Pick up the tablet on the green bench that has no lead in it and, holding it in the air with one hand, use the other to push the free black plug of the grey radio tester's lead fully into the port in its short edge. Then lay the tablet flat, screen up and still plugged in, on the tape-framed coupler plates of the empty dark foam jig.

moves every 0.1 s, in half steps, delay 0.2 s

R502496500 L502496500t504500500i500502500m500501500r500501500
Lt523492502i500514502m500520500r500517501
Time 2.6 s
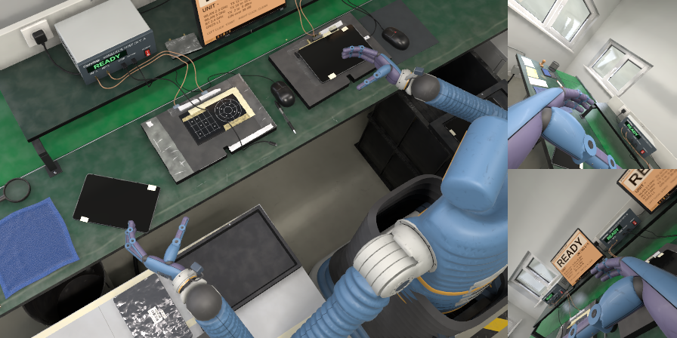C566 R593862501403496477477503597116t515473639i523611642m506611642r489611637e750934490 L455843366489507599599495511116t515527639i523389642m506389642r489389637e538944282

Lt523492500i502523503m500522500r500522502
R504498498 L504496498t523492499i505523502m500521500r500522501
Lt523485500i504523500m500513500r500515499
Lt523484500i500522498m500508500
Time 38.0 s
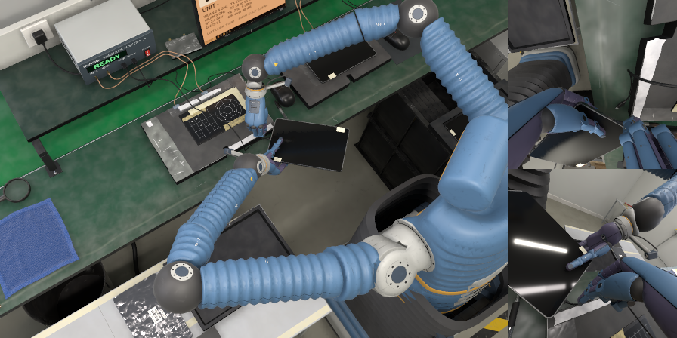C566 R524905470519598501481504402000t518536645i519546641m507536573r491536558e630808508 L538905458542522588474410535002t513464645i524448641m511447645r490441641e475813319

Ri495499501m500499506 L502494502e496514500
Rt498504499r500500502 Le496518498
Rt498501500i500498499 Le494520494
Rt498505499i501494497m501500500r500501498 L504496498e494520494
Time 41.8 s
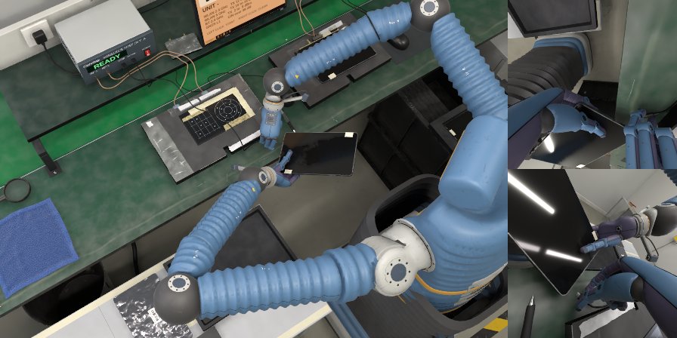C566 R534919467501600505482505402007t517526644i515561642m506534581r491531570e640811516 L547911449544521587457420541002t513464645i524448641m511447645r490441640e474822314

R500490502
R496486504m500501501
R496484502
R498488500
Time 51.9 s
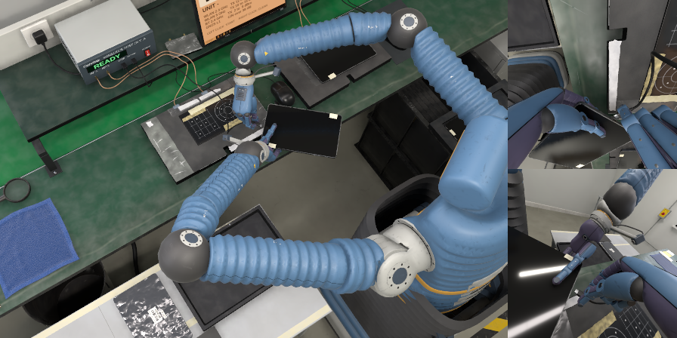C566 R518900474529595492465502406000t516533644i515554643m507537567r491536558e627824511 L533901468536522591482406530002t513464645i524448641m511447645r490441640e478797332

R504496500498498500500 Le490526492
R504496500496492500500 Le490526492
R504498498494484500500 Le490526492
R504496498490478500500 Le492524496
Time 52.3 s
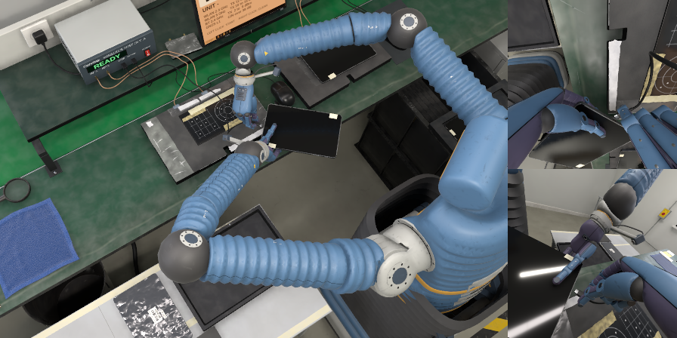C566 R518900475529595491466502406000t516533644i515554643m507537567r491536558e627824511 L533901468536522591482406530002t513464645i524448641m511447645r490441640e478797332

R504496498490476500500e471548485 Le492524496
R506496500492478498500e475550487 Le490526494
R506498500494486498500 Le492526496
Le492526496
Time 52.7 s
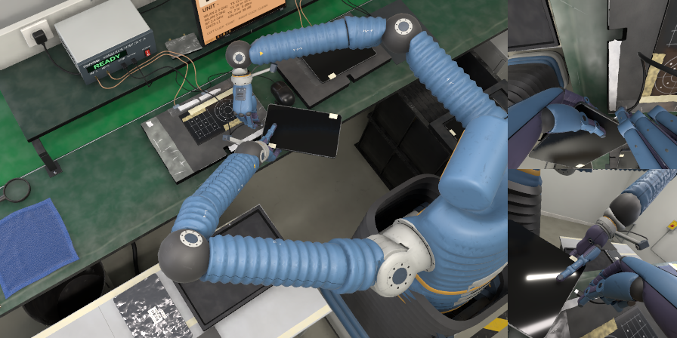C566 R519900474531595490480496402000t516533644i515554643m507537567r491536558e624829510 L533901468536522591482406530002t513464645i524448641m511447645r490441640e478797332

R502494498500498500500 Le490528492
Le490528492
Le490528492
Le490526492
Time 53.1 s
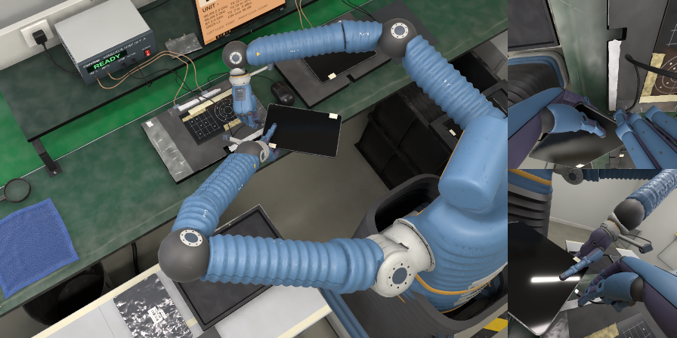C566 R519900475532594489486494401000t516533644i515554643m507537567r491536558e623833509 L533901468536522591482406530002t513464645i524448641m511447645r490441640e478797332

Le490526492
Re494516498 Le490526494
R504496500502504502500e498522502 Le490526494
R506496500e502528504 Le490528492
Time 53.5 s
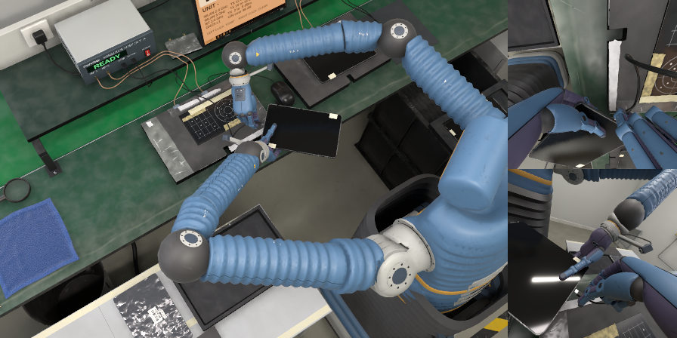C566 R519900474532594490487494401000t516533644i515554643m507537567r491536558e622833509 L533901468536522591482406530002t513464645i524448641m511447645r490441640e478797332

R506496500e498528502 Le490526494
R504496498e494522498 Le490526494
R504496498 Le492526496
R506496498 Le490528492
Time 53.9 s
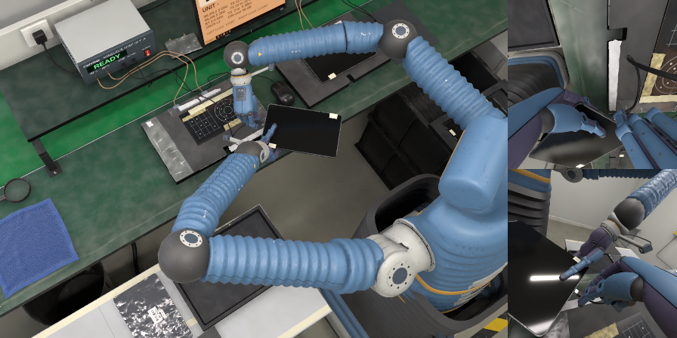C566 R520900475531594490485494401000t516533644i515554643m507537567r491536558e624836510 L533901468536522591482406530002t513464645i524448641m511447645r490441640e478797332

R508496500500502500500 Le492526496
R510496500 Le492526496
R512498501500502500500 Le492526496
R510498498500502500500 Le490528492
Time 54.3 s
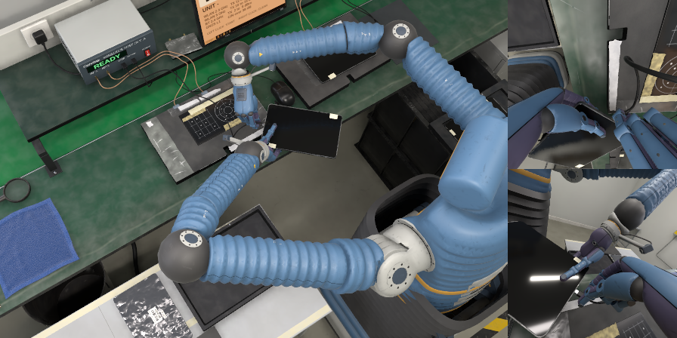C566 R520900474531594490484494401000t516533644i515554643m506537567r491536558e625837511 L533901468536522590482406530002t513464645i524448641m511447645r490441640e478797332

Le490528492
Le492526494
Le492526492
Le490528490
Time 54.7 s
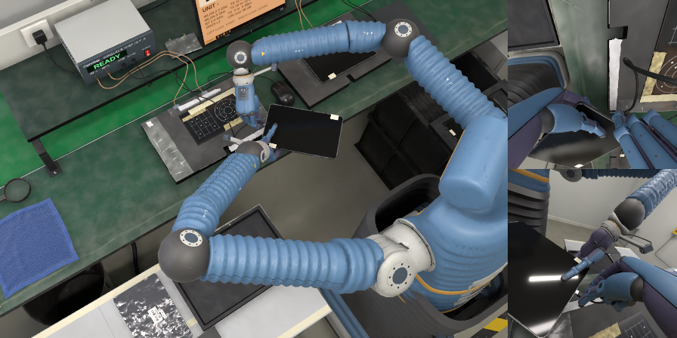C566 R521900475531594489483494402000t515533644i515554643m506537567r491536558e626837512 L533901468537522590482406530002t513464645i524448641m511447645r490441640e478797332

Le492524494
Le492522494
Le492524494
Le492526494
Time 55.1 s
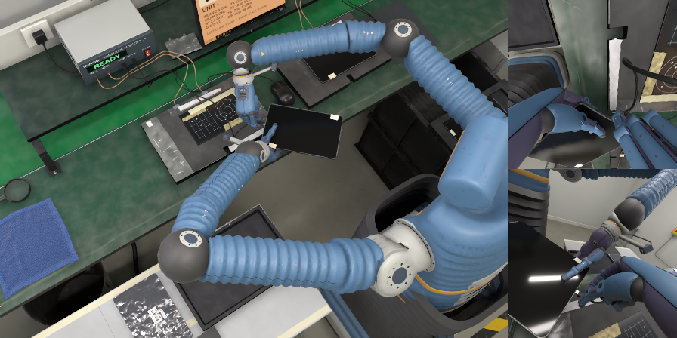C566 R521900475531594489483494402000t515533644i515554643m506537567r491536558e626837512 L533901468537522590482406530002t513464645i524448641m511447645r490441640e478797332

Le492526494
R510498500500506500500t503537493 Le492524494
R514498501500512498500 Le492524494
R516498501500510498500 Le492526494
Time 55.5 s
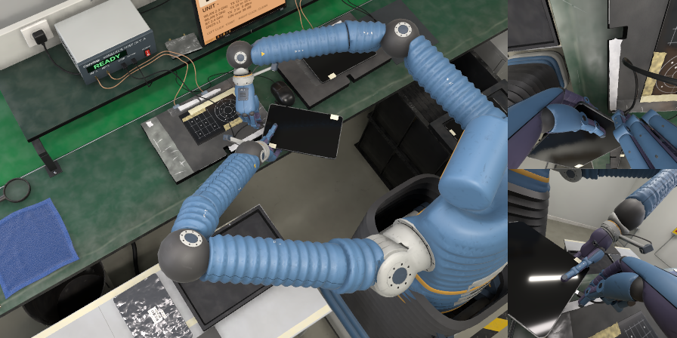C566 R521900474531594489483494402000t515533644i515554643m506537567r491536558e626837512 L533901468537522590482406530002t513464645i524448641m511447645r490441640e478797332

R516498501500506500500 Le492524492
R516500499500504500500 Le492526492
R518500499 Le492524492
R520500499500502498500 Le492524492
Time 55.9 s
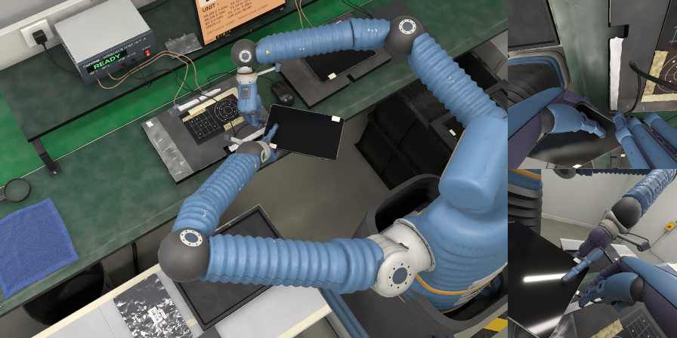C566 R523900475530594487476495403000t514533644i514554643m506537567r491536558e629836514 L534901467537522590482406530002t512464645i524448641m510447645r490441640e478797332

R520500499500504500500t506537493 Le492522492
Rt505538493i507463478 Le492522490
Le494520492
Le494520492
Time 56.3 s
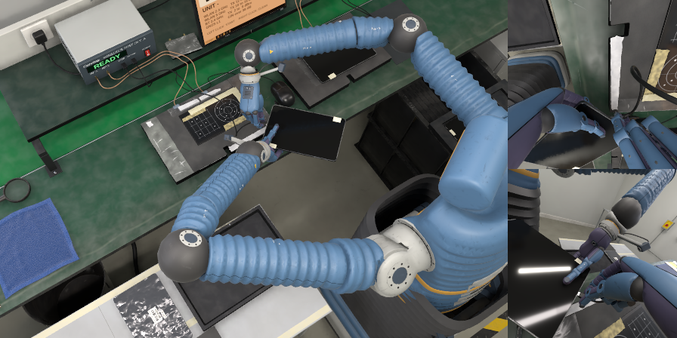C566 R524900475530594486473495404000t513534644i514554643m506537567r491536558e632836516 L535901467538522590482406531002t513464645i524448641m510447645r490442640e478797332

Le494518492
Le494518494
Le494518494
Le492522490
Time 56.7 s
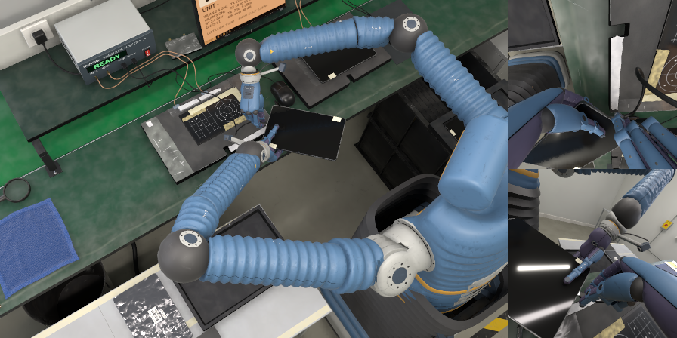C566 R524900475530595486473495404000t513535645i514555643m506536567r491536558e632836516 L534901467538522590482407531002t513464645i524447641m510447645r490442640e478798332

R510504496498500492500 Le494520494
R508504498497500484500 Le494518494
R508506498495500480500 Le494518492
R508506498495502480500 Le494518492
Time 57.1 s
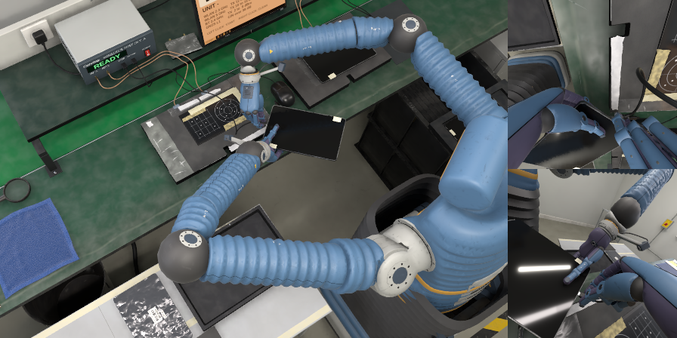C566 R525900475533593486473495404000t513535645i514555643m506536567r491536558e632836516 L535901467538522590482407531002t513464645i524447641m510447645r490442640e478798332

R508508498495502480500 Le494518494
R508504498495502480500 Le494518494
Le494518494
Le494520494
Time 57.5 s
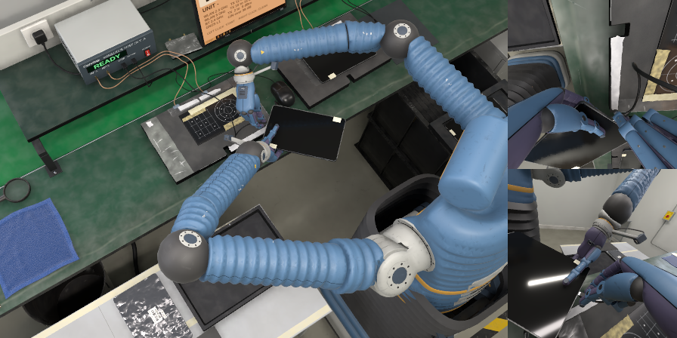C566 R524901475545587481470495405000t513535645i514555643m506536567r491536558e626838512 L535901467538522590482407531002t512464645i524448641m510447645r490442640e478798332

R512498499500498498500 Le494520494
Le492522492
R512498497 Le492522492
Le494522496
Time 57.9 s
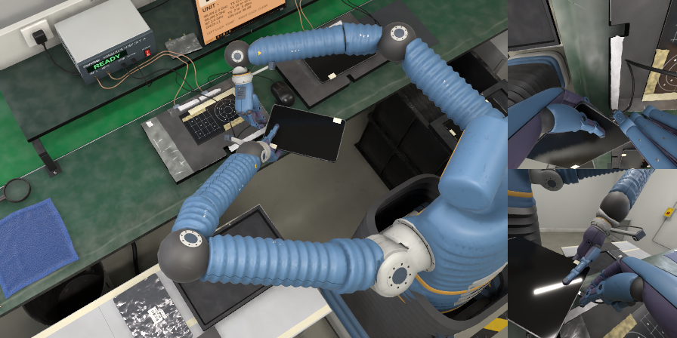C566 R524901475548586481470495405000t513535645i514555643m506536567r491536558e624839511 L535901467538522590482406530002t512464645i524448641m510447645r490441640e478797332

Le494522496
Le492522492
Rt505539490i508460476 Le492522492
R514498497500500502500t505540489i508459475 Le492522492
R516498497502500504500 Le492522492
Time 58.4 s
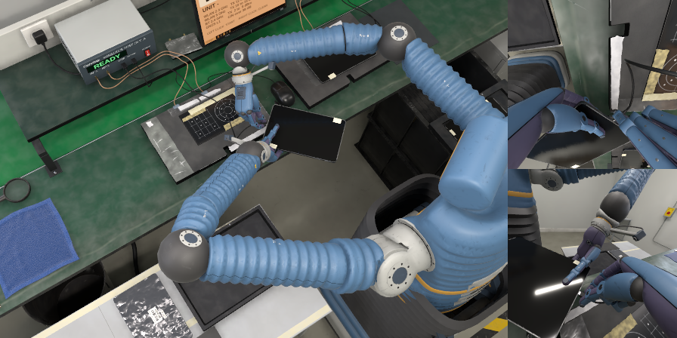C566 R524901475548586481470496405000t513535645i514555643m506536567r491536558e624839511 L535901467538522590482406530002t512464645i524448641m510447645r490441640e478797332

R518498497502502506500 Le492522490
R518498495502502506500 Le492522490
R518498497502500508500 Le492522490
R518496497502500506500 Le492520490
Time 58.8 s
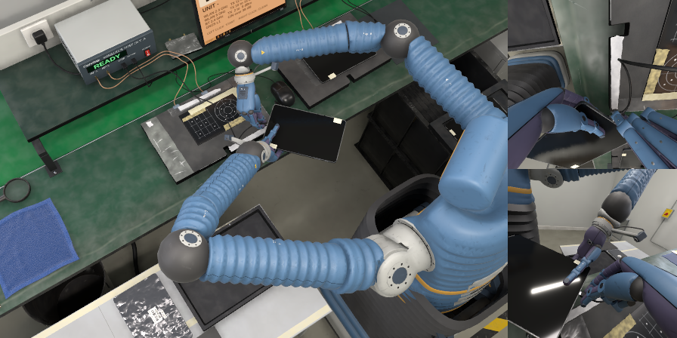C566 R525901475544588481468495405000t511536643i514556643m506538566r491536558e627838512 L535901467538522590482406530002t512464645i524448641m510447645r490441640e478797332

Le494520496
R514498495500498500500 Le494518494
R512500497 Le492522492
Le492522492
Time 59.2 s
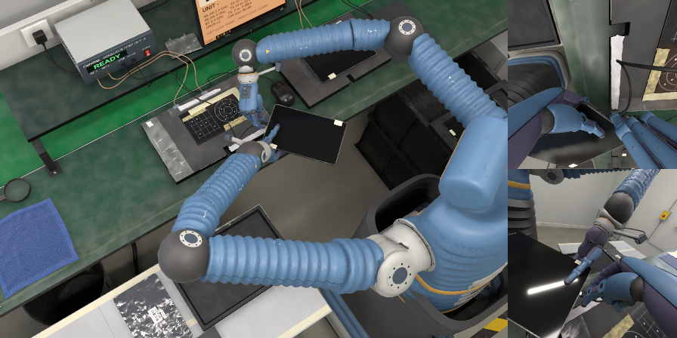C566 R526901475541590482467495406000t511536643i514557644m506538566r491536558e630837514 L535901467538522590482406530001t511464645i524448641m510447645r490441640e478797332

Le492522490
Le494520492
Le494518494
Le494518494
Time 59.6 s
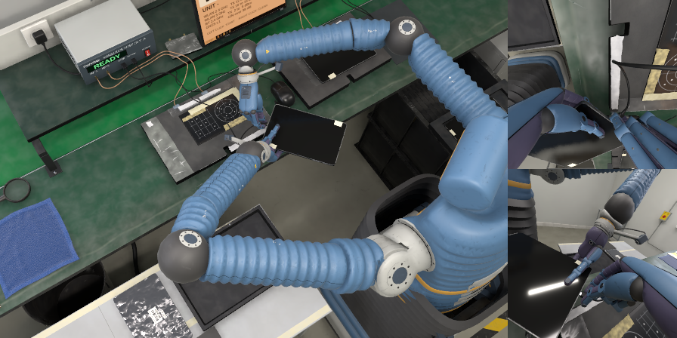C566 R526901475540590482468495405000t510536643i514557644m506538566r491536558e630837514 L535901467538522590482406530001t511464645i524448641m510447645r490440640e478798332

R514498497500502500500 Le492520490
R516502497502508504500 Le492522490
R516498499504512506500 Le494520494
R518498499504514508500 Le494518494
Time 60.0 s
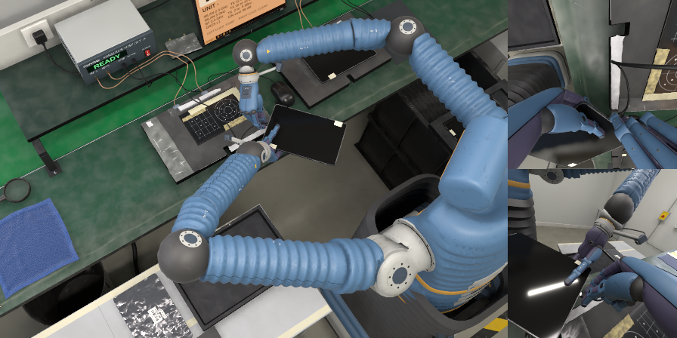C566 R526901475539590481466495406000t510536643i514557644m506538566r491536558e630837515 L535901467538522590482406530001t511464645i524448641m510447645r490440640e478798332

R516498497502512508500 Le494520494
R514500499500508504500 Le494520494
Le494520494
R512500497 Le494518494
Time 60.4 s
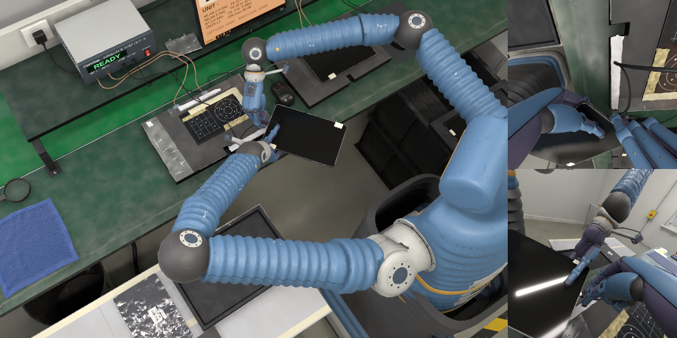C566 R527901475532593480458495410000t510537643i515557644m506538566r491536558e637835519 L535901467538522590482406530001t510464645i524448641m510447645r490440640e478797332

Le494520496
Le494520496
Le494518494
R512502497500498498500 Le494518494
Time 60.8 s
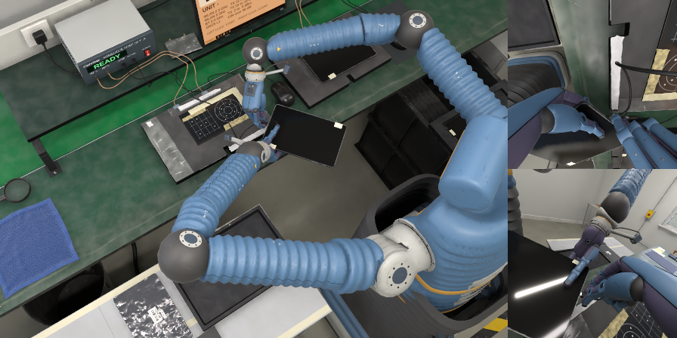C566 R526901475532593479457494410000t510537643i515557644m506538566r491536558e638835519 L535901467538522590482406530001t510464645i523448641m510447645r490440640e478798332

R508500498500494498500 Le492520490
R504498498500488500500 Le492520492
R500498498500484500500 Le494520496
R498498500500484500500 Le494518494
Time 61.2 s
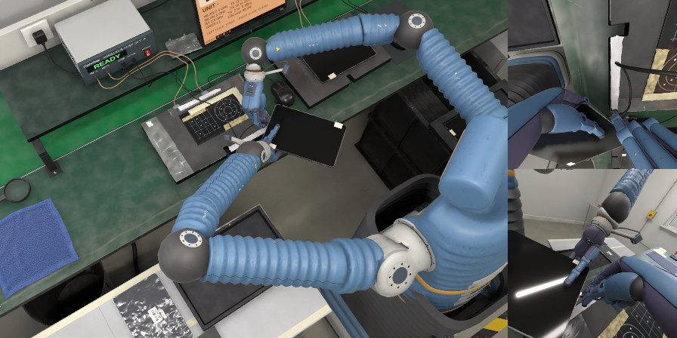C566 R526901475532593480459495409000t510537643i515557644m506538566r491536558e637835519 L535901467538522590482406530001t510464645i524448641m510447645r490440640e478798332

R498498502500484500500 Le494520494
R498496502502482500500 Le494518494
R498496502502486500500 Le494518494
Le492522492
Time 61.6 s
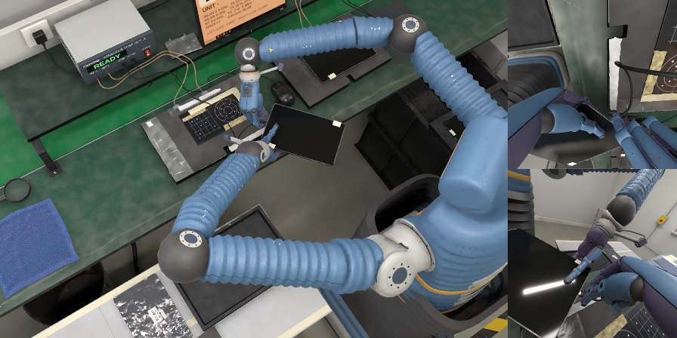C566 R524900476534593483469494405000t512537643i515557644m506538566r491536558e632837516 L534901468537522590482406530001t511464645i524448641m511447645r490440640e478798332

Le492524492
Le494522496
Rt503538492i507456474 Le494522496
Le492522492
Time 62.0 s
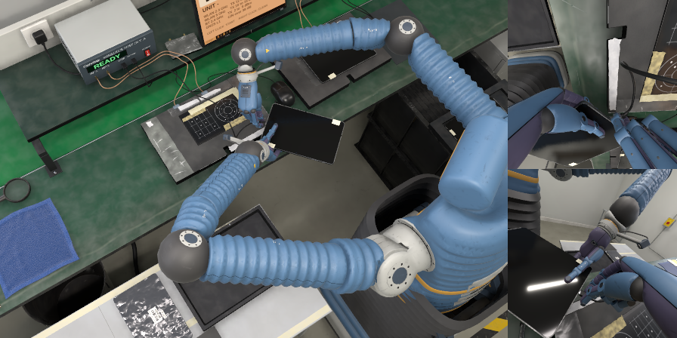C566 R524900476534593486473495404000t513537643i515557644m506538566r491536558e630836514 L533901468537522590482406530001t511464645i524448641m511447645r490440640e478797332

Le492524492
Rt503530493i506463480 Le492524492
R502498498t501511498i502485494 Le492522492
R498496496t500500499i500501500m500501500 Le492522492
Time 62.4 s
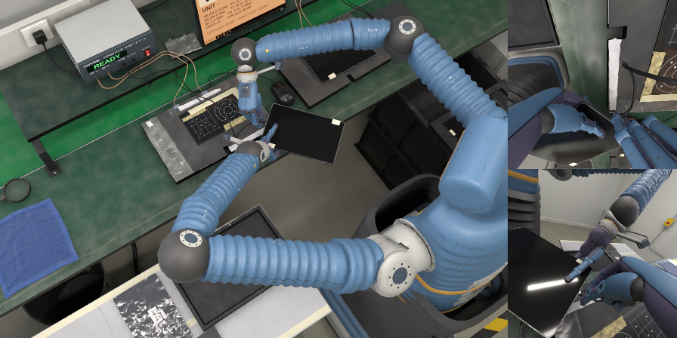C566 R524900476534593486474495404000t512538644i515558644m506537566r491536558e630836514 L533901468537522590482406530001t511464645i524448641m511447645r490440640e478797332

R498498494t500501500 Le492522492
R496498492t499500501i500501500 Le492522494
R492498494504502504500 Le492522496
R488498495510504508500t499498501i501502500 Le492524496
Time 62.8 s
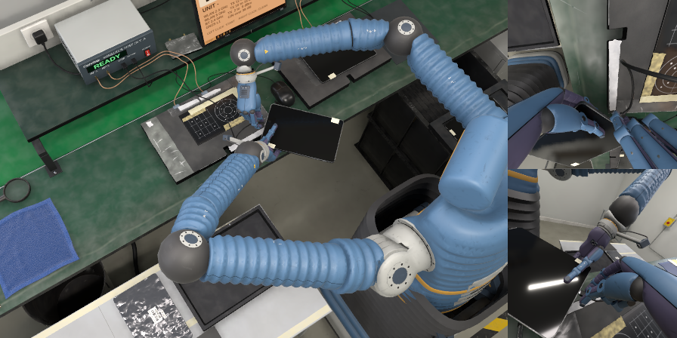C566 R523901475535593486474495404000t513535644i514560644m506537566r491536558e629837514 L533901468536522590482406530001t511464645i524448641m511447645r490440640e478797332

R490498498514504509500t499491501i501504499m501500502r500498503 Le492526496
R490498498514504509500t500487499i501502498m500499507r500498506 Le492526496
R496496498510504506500t500489499i500499498m500499506r500498506 Le490528492
Rt500495498i500496499m500499510r500499507 Le490526492
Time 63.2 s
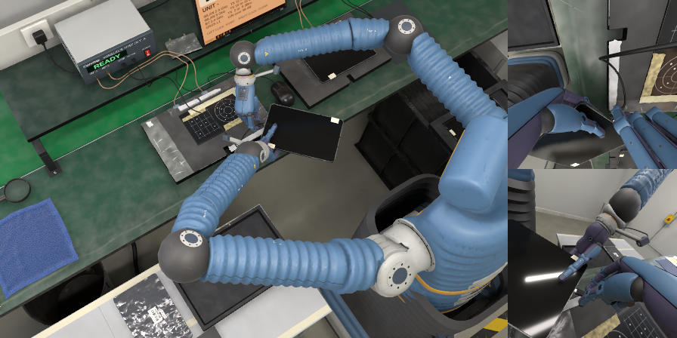C566 R520901475530595492471501404002t515532645i515563644m506536568r491535560e628834513 L533901468536522591482406530001t512464645i524448641m511447645r490440640e478797332

R502496500t500499499i500496500r500498506 Le490526492
Ri500497500m500500508r500498505 Le492524496
Rm500500504 Le490526492
Rm500500504 Le490526492
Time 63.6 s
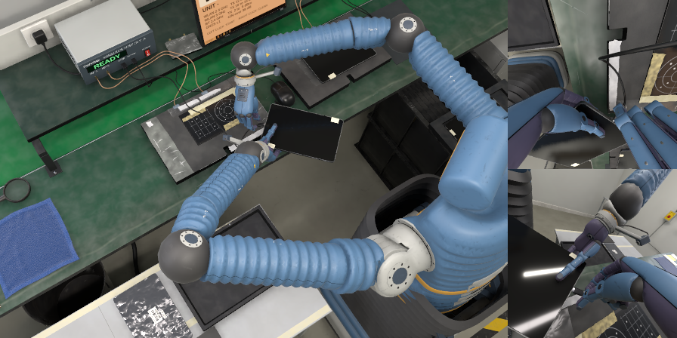C566 R519901475528596494470503405004t517528644i515560642m506534577r491532569e629832513 L533901468536522591482406530001t512464645i524448641m511447645r490440640e478797332

Le490526492
R502496498500498500500 Le492524496
R500498494498490498500 Le492524496
R499500488498480496500 Le490526492
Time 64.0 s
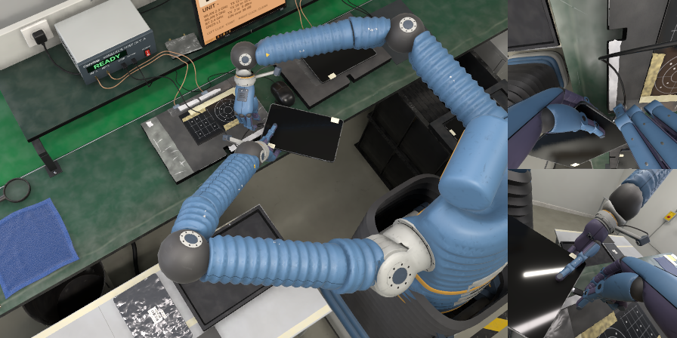C566 R519901475528596494470503405004t517528644i515560642m506534580r491531570e629832513 L533901468536522591482406530001t512464645i524448641m511447645r490440640e478797332

R499504486498474496500e459532472 Le490526494
R501504488500476496500e463546474 Le492524496
R502504496500486498500 Le492522496
Rm500501501 Le492526496
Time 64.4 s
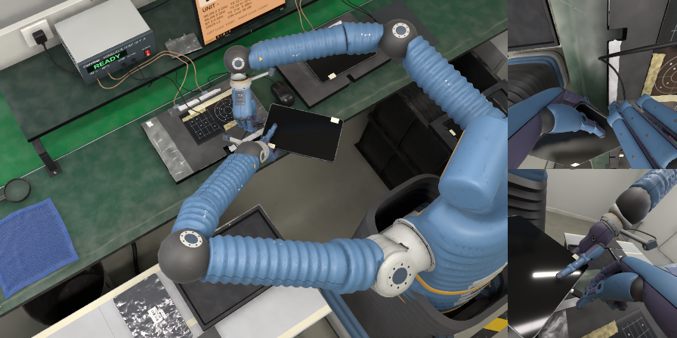C566 R519902473531595497485502401004t517528644i515560642m506534580r491531570e624835510 L533901468536522591482406530001t512464645i524448641m511447645r490440640e478797332

R504494500500498500500t498497500m501501501 Le490528492
Le490530492
R502496498 Le490528492
Rt499498499 Le490528492
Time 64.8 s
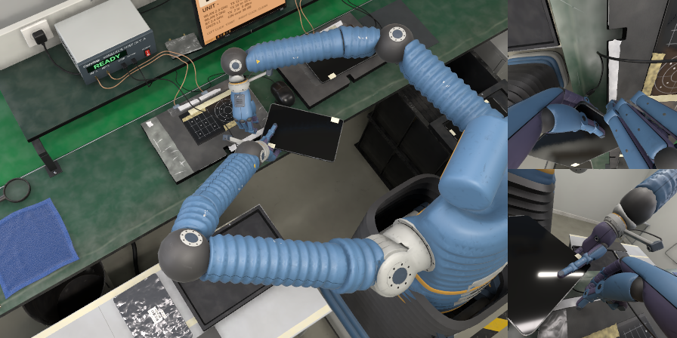C566 R519903473532595498489502401005t516527644i515560642m506534580r491531570e622839509 L533901468536522591482406530001t512464645i524448641m511447645r490440640e478796332

Le490526492
Le490528492
Rm500500502 L507494488496500494500e487542475
L509496474494502490500e484558457
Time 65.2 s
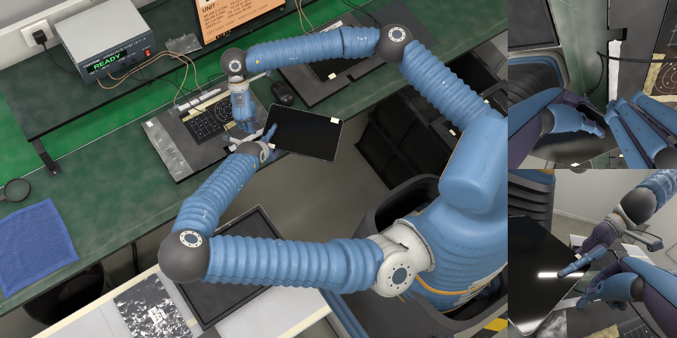C566 R519903473532595498489502401004t517527644i515559642m506534580r491531570e622839509 L533901468536522591482406530001t512464645i524448641m511447645r490440640e478797332

R506496492502504504500 L512498457495504486500e483570433
R511496486502506508500 L515500445493504484500e486580421
R517496483503510512500m499501501 L517502441491504484500e490580419
R523496479503512516500 L517506441491506484500e495574428
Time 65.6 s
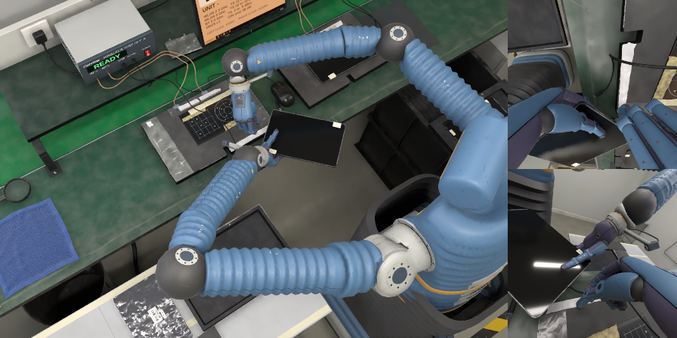C566 R519903472530595499487503401004t517528644i515559642m506534580r491531570e623838509 L534901461539523589477409534001t512464645i524448641m511447645r490440640e477803324

R529502473503512516500 L517514443491506484500e499570440
R531508469503512516500 L517522447491504482500e500566448
R530514467503512516500 L512524457493504482500e500556460
R528522469503512516500 L508526466493506484500e499548478
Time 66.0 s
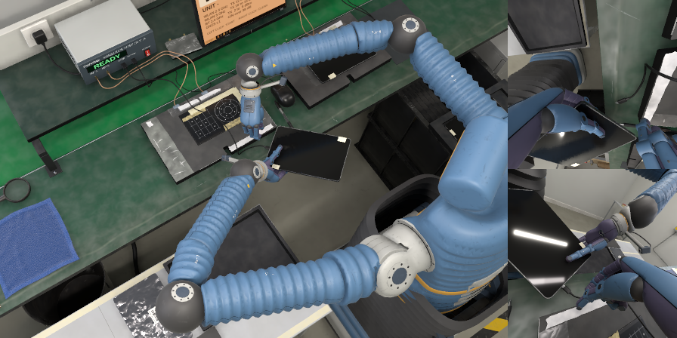C566 R523904467520598499479504402004t517528644i515559642m505534580r491531570e632837516 L538904449545524586469414541001t512464645i524448641m511447645r490440640e476817309

R521524479503514516500 L505520478493506486500e496530490
R517530487503514516500 L507516484493504488500e496522498
R512524493503510514500 L504504492e498512502
R508518496501508512500 L502500496498500496500e498508502
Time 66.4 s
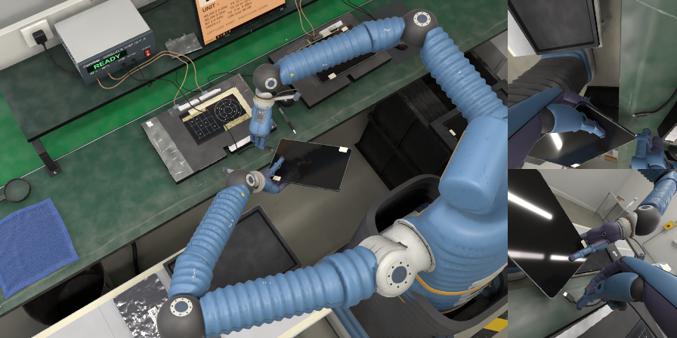C566 R527909462508600501469504405004t516528644i515559642m505534580r491531570e641836521 L539910442550524583462420546001t512464645i524448641m511447645r490441640e476825302

R504508498502504508500 Le500504506
hold
hold
hold
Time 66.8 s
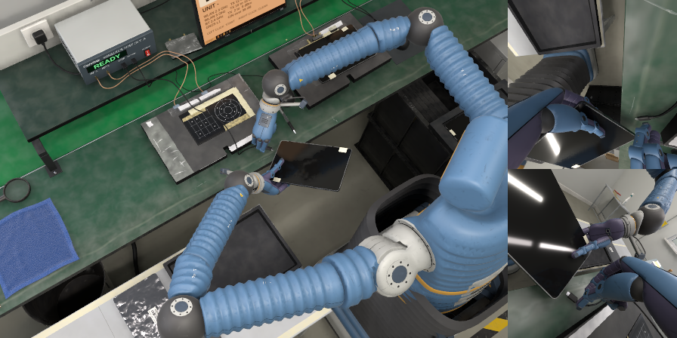C566 R528913461501600503465503407004t516528644i515559642m505534580r491531570e645837524 L539912441551524583461421547001t512464645i524448641m511447645r490441640e476826302

hold
hold
Rm501500501
L502496496498500498500
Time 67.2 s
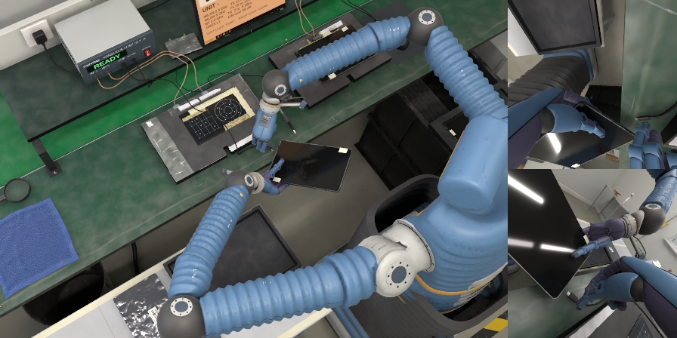C566 R528913461501600503465503407004t516528644i515559642m505534580r491531570e646837524 L539911441551524583461421547001t512464645i524448641m511447645r490441640e476826302

hold
L504494498
hold
Rm500500502
